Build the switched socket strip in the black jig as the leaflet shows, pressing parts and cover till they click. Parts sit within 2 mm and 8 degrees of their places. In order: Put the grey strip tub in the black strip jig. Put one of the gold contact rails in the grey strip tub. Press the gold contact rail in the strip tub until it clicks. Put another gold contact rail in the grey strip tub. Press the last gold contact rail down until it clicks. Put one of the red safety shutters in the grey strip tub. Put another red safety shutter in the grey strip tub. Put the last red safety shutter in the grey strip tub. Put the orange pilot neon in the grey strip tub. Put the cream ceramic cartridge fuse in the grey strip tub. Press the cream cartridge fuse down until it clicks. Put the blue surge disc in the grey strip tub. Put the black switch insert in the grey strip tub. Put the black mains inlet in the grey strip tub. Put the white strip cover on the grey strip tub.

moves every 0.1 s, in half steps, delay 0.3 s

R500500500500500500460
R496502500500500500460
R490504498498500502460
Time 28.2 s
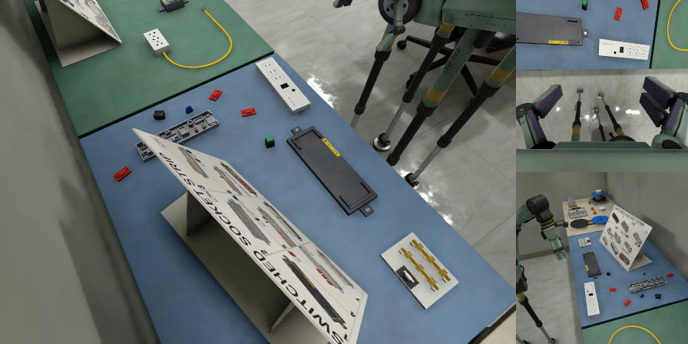C560 R547599395472596506449480584120e642584376

R470512493496500504462
R446522489494498506500
R420532486492498508500
R400540481488498512500
R393542479486498514500
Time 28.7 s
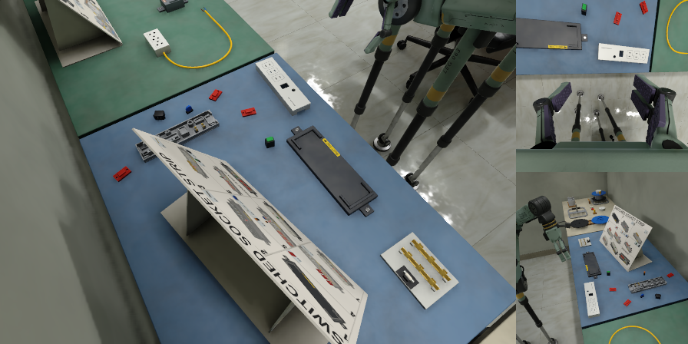C560 R543600394470595504450481584093e641584375

R389544479486498516500
R387544479486498516500
R389544479486496516500e419502468
R387546479486496516500e409520462
R387546479486498516500e411518470
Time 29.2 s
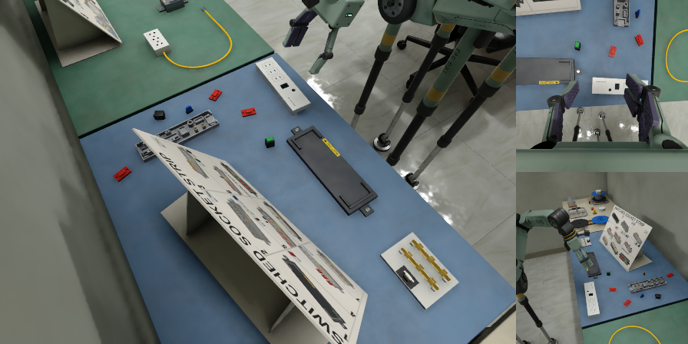C560 R517611389461592494450485585076e626579368

R389544477486498516500e414506482
R389544479486498516500e414504488
R389544479486498516500e412508490
R389544479486498516500
R399540479486498514500
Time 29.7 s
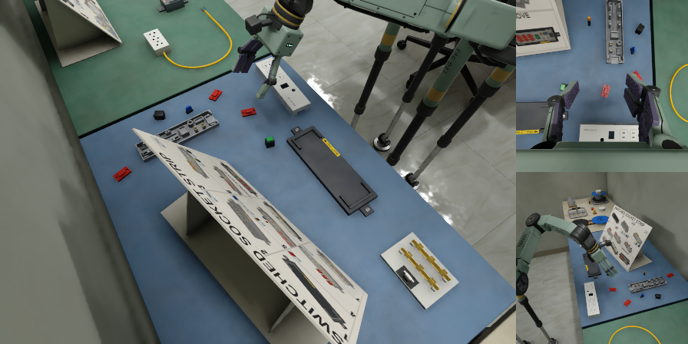C560 R487623383451585482449489585076e603580361

R410536482488498514500
R436524488492498510500
R462514493496498506500
R484506498498500504500
hold
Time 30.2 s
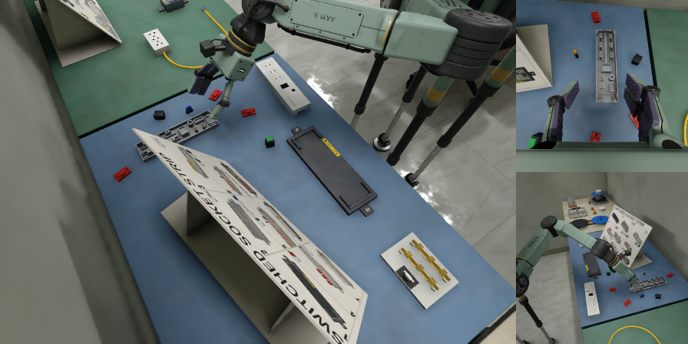C560 R461634378443577472448493585076e581584359

R500500500
hold
hold
R496500498500500496500
R490502496504500490500
R478508491511500476500
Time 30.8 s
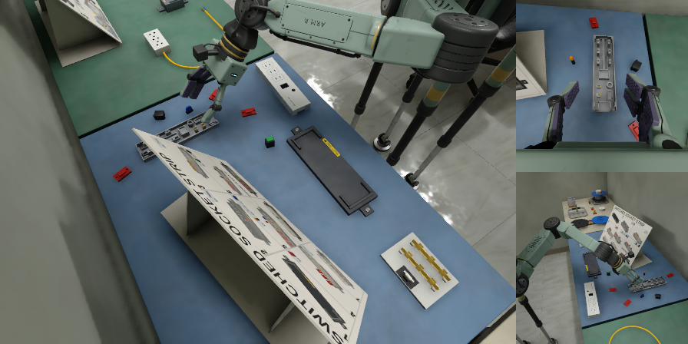C560 R458635377441575471448493585076e577585359

R466512483519500462500
R456516481523500453500
R454518481525500449500
R454518483525500451500
R458516483523500455500
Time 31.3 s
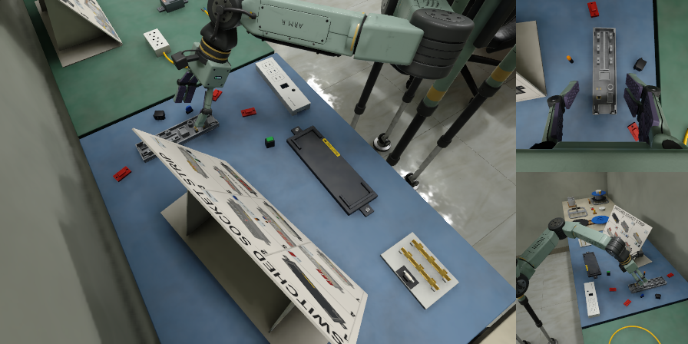C560 R453637375458588479447495585076e568585361

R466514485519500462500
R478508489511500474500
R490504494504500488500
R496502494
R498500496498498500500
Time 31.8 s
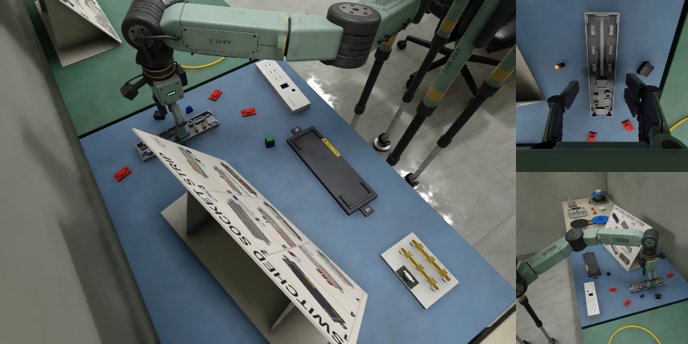C560 R442641371497600499447499585076e536590376

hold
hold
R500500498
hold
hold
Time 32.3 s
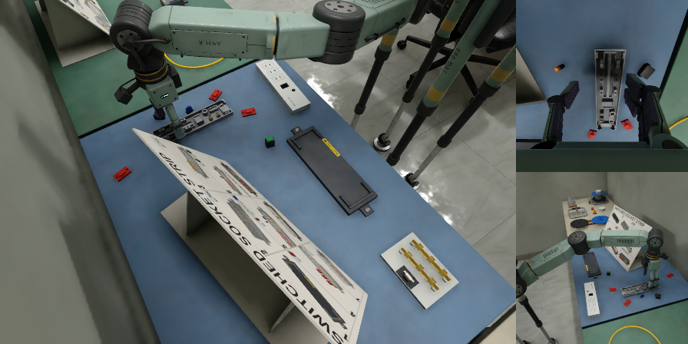C560 R441641370500600500447500585076e531591380

R504502508
R508506516500502500500
R511516522
R513528526
R509538520
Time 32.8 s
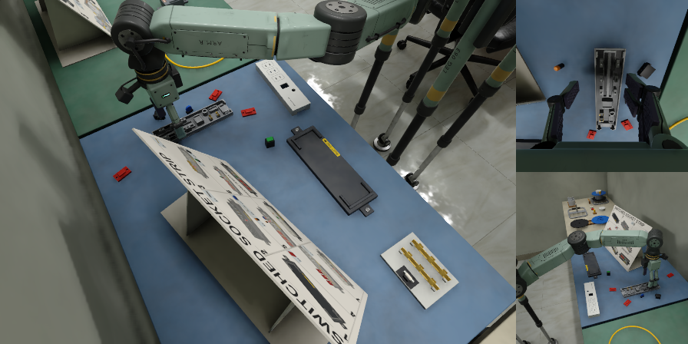C560 R442642371500600500447500585076e531591380

R506542510
R502536504
R500524500
R500512500
hold
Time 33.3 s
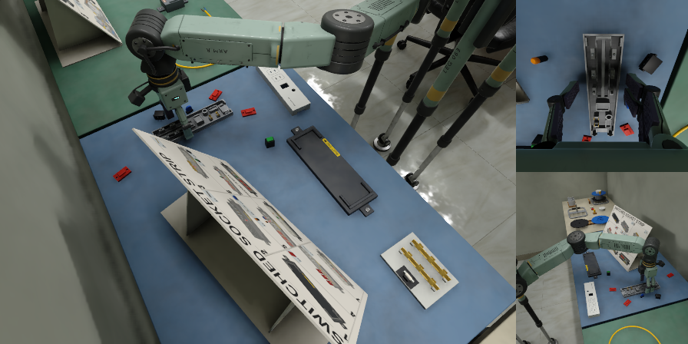C560 R444650376500600499448500585076e535593376

R500502500
R500500500500502500468
R500500500
hold
hold
hold
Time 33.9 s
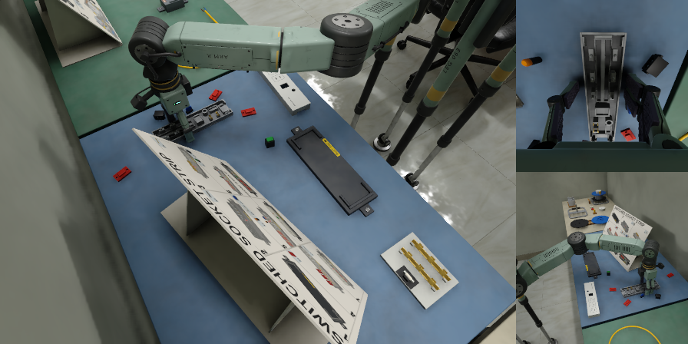C560 R444652376500600500448500585076e535595375

hold
hold
hold
hold
hold
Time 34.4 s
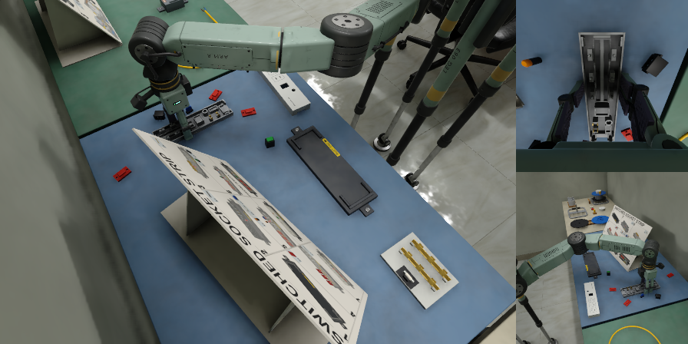C560 R444652376500600500448500586055e535595375

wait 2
R500496500
R500488500
R500468500
R504446498
R522432493500498500500
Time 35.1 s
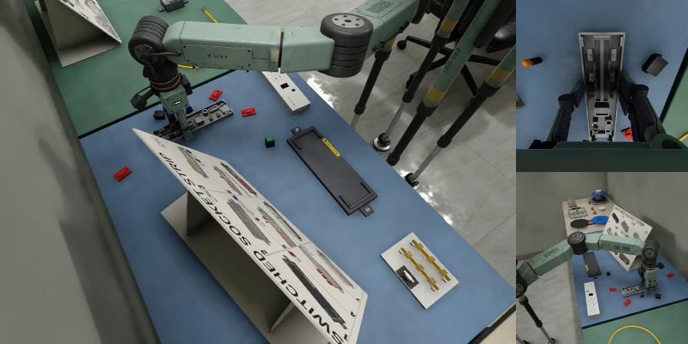C560 R444652376500600500448500586055e535595375

R546432487500494500500
R579454476500482500500
R605480465502468500500
R621496457502450500500
R619500455502438500500
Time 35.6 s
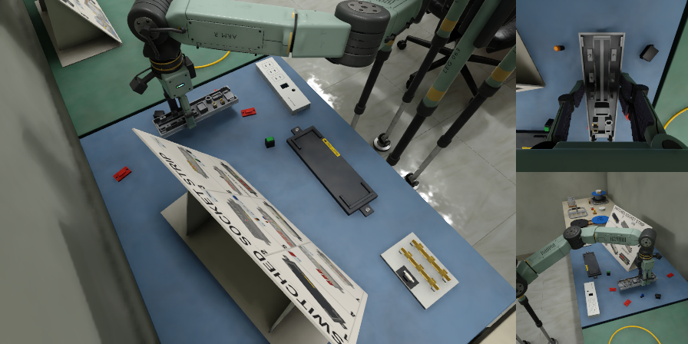C560 R451638374499600499446500584055e539588374

R613504451502428500500
R603506447502424500500
R596506442502422500500
R592506440502420500500
R590504434502422498500e580514490
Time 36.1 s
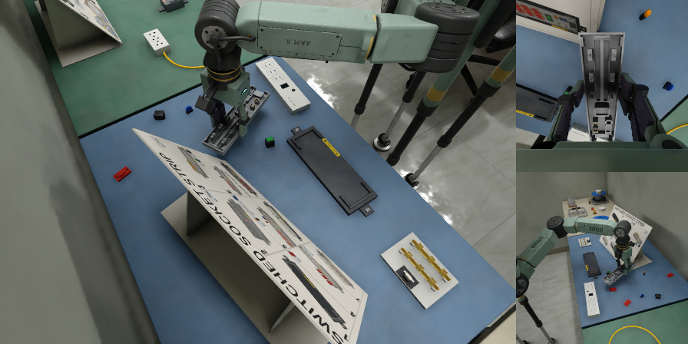C560 R480637362498600499411499546055e569582362

R594502428504424498500e580526490
R598500429504430498500e582514498
R600498433502438498500
R604498437502452498500
R595504444502468498500
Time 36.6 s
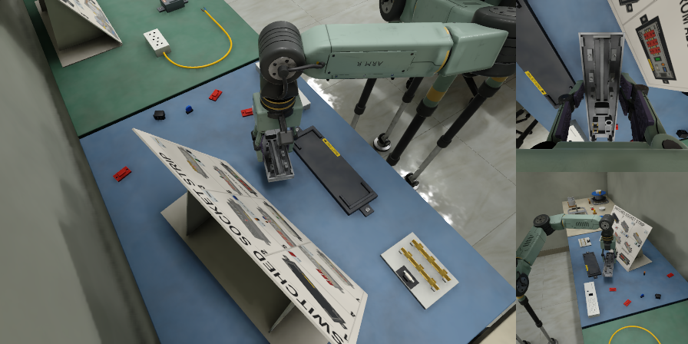C560 R505638346498600500402498478055e593582359

R571518460500482498500
R545528477500494498500
R518526490
R506516496
hold
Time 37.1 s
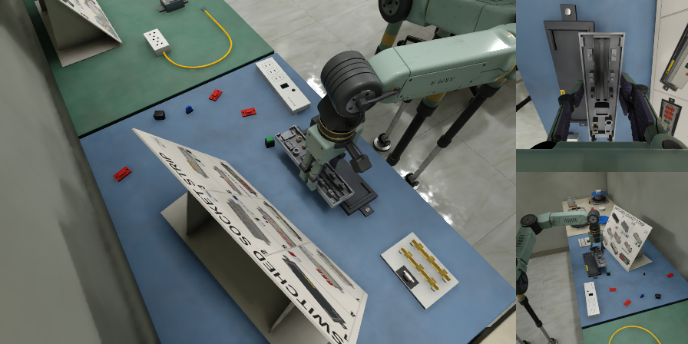C560 R528640332499600501415500447055e612582362

hold
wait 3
R508500506
R520502515
R539508525
R551512533
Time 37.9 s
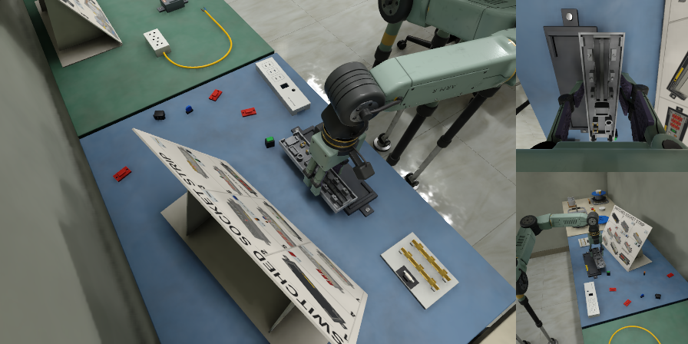C560 R529643331500600501415500448055e614584362

R543516529
R526518517
R510516506
R502512502
R500508500
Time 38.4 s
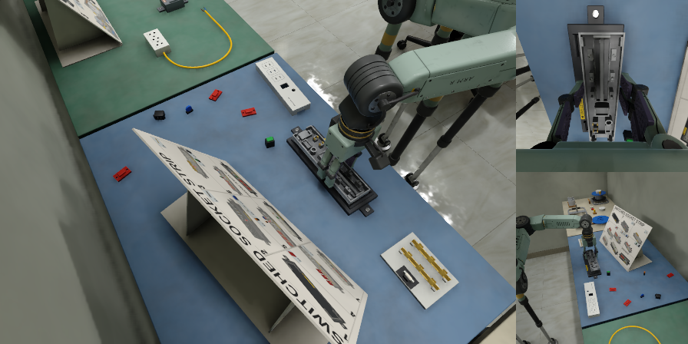C560 R538645337499600500415499448055e625584366

R500508498
R500510500
R500508500
R500508498
hold
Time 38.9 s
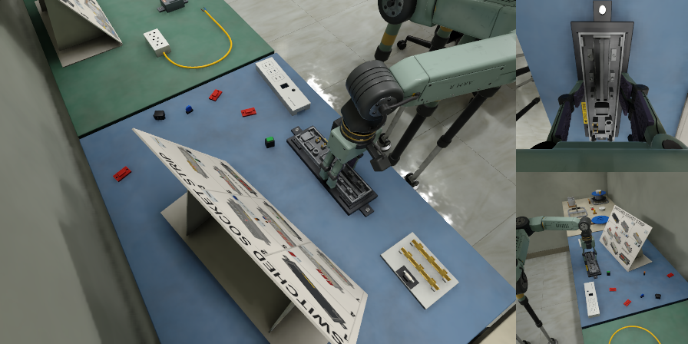C560 R539648338500600501415500448055e626585366

hold
R500500500500500500500
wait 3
R500500500500500500515
hold
hold
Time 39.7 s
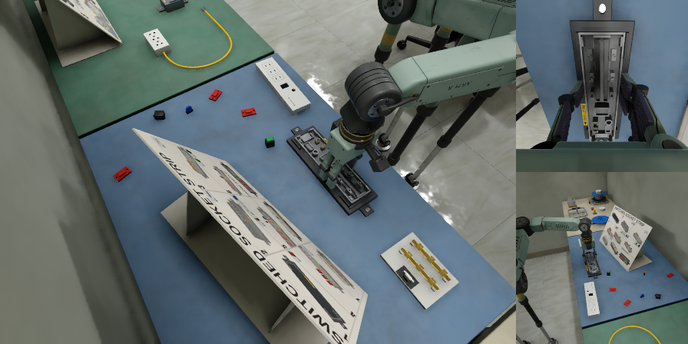C560 R539649338500600500415500448055e625585366

hold
hold
hold
R500498500
R500490498
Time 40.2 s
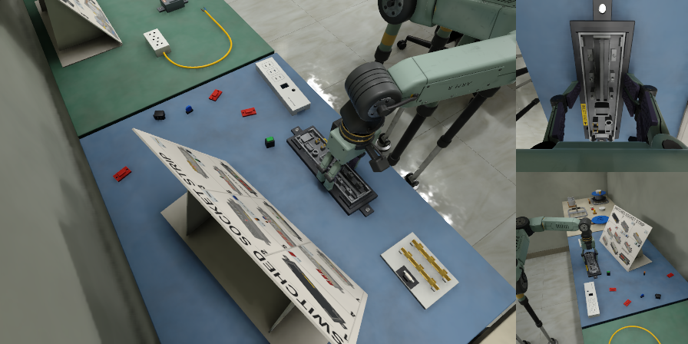C560 R539649338500600500415500448070e625585366

R502476498
R504458496
R512452486496500502500
R529466469490500502500
R535484463486500500500e528502513
R523494475e520534497
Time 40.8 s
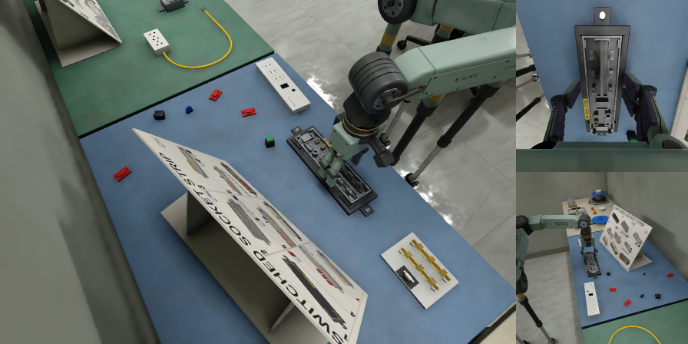C560 R540643337500600500415500448070e626583366

Re508558484
R500502500500500500500e501566480
Re497578478
Re493578480
Re486572482
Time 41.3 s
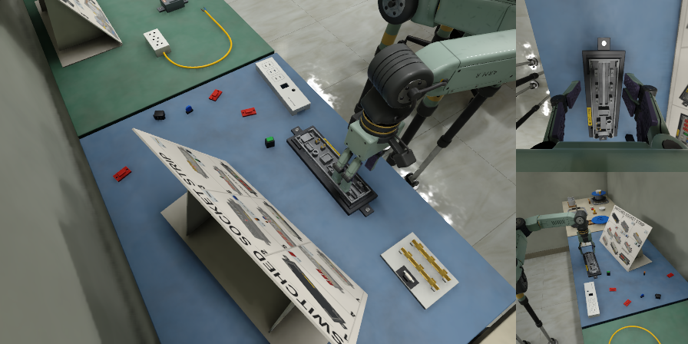C560 R545639332499600493415496448070e630586367

R519500480492500500460
R549500445480500501460
R576500420472498501460
R584500412468498501460
R584500410466500503460
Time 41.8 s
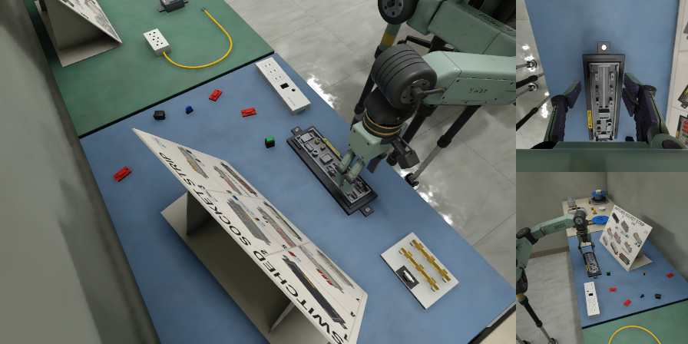C560 R548640329499599489415493448066e630604363

R586500408466500503500
R580500414468500501500
R570500424472500501500
R551500445478500501500e527538521
R531500467486500502500
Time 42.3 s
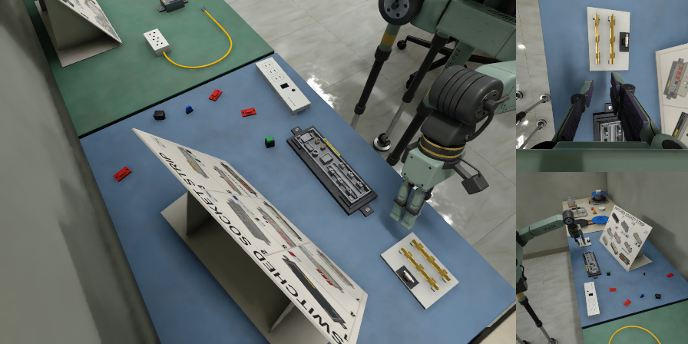C560 R570640306497592462415477452024e645606373

R512502484e502528502
Re500514500
R500500500498498500500
hold
hold
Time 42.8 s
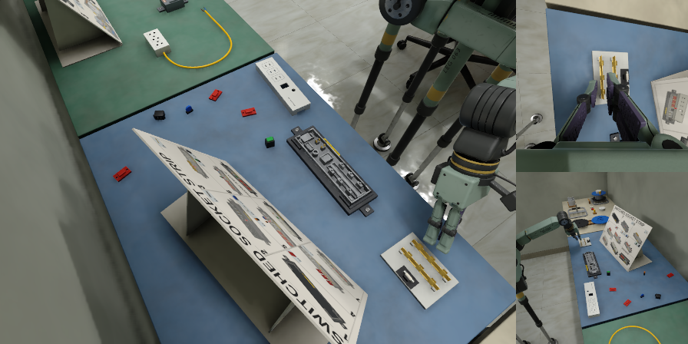C560 R579640295496587450416470455015e651613378

hold
R500502498504500500500
R498502496508502498500
R498504490518502498500
R498508486532500497500
R497514480544500497500
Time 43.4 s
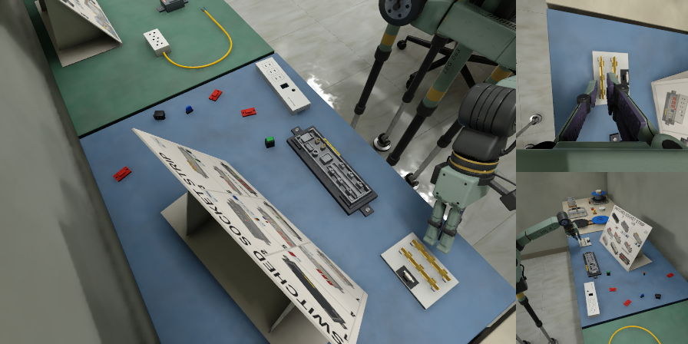C560 R579640295496587450416470455015e651614377

R495516476550500495500
R497522478548500495500
R496526484540500497500e429478462
R498524490524500499500e455482477
R500518494512500498500e476488489
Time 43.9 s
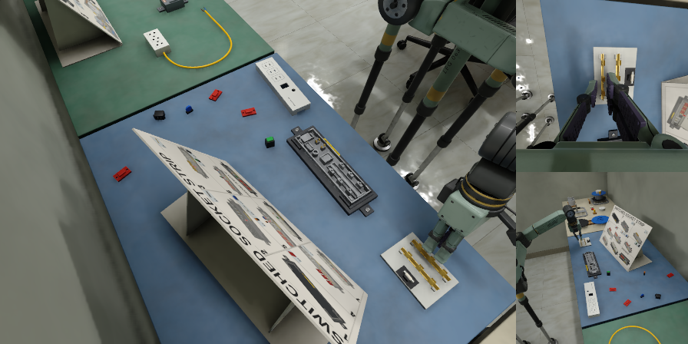C560 R579642291498598479415487449015e638609368

R500512498
R500504498500500500485
hold
hold
hold
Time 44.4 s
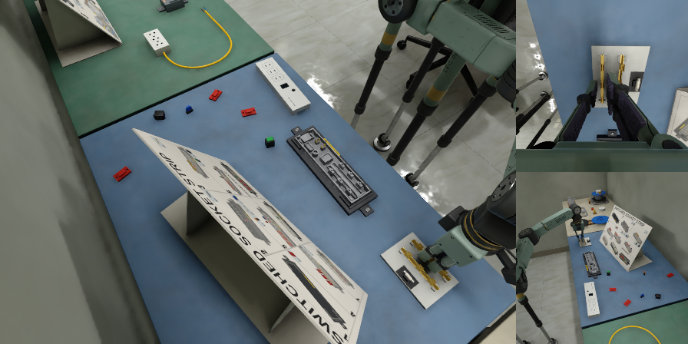C560 R578648289500600500415500448015e627605362

hold
hold
hold
R500494500
R500490500
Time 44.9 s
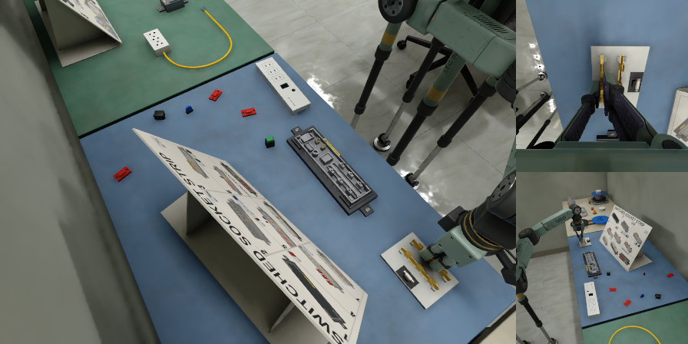C560 R578648288500600500415500448004e627605362

R500490500
hold
hold
hold
hold
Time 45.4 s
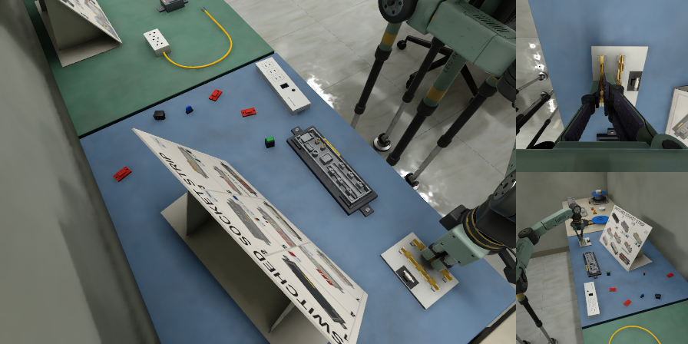C560 R578646288500600500415500448004e627604362

R500490502
R496476506e498470502
R481460522e502456506
R465454541e506448510
R442464569e514454514
R426480590e512466512
R415488602e506484506
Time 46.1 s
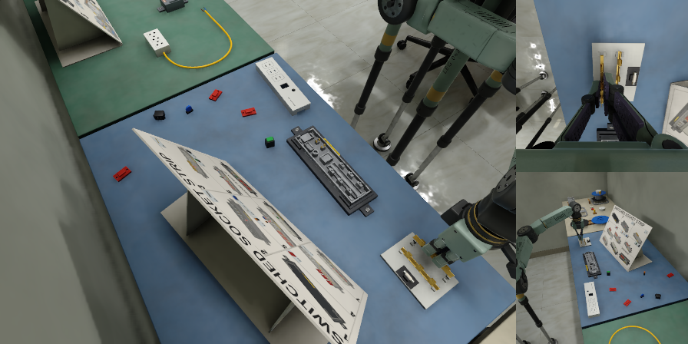C560 R576642290500600500415500448004e627600363

R413490604
R411490606
R415492602
R428498584
R444506565
